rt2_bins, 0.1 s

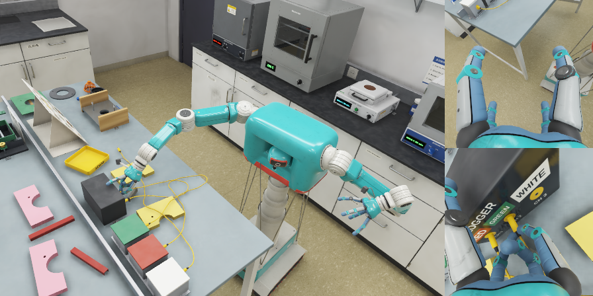R 748 -393 49, 69 -5 -72, -72 5 -69, 67, tips 0 -98 105, 5 0 123, 0 -17 79, -11 0 124. L 237 447 189, 51 -59 -62, -44 -80 40, 126, tips 0 73 123, 73 0 123, 0 -73 123, -73 0 123. Base. Camera 1316 645 1214, -61 -50 -61, -68 73 8

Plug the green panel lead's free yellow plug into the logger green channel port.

0 128 128 128 128 128 128 119 128 128 128 128 128 128 128 128 128 128 128 128 128 128 128 128 128 128 0 128 128 128 128 128 128 128 128 128 128 128 128 128 128 128
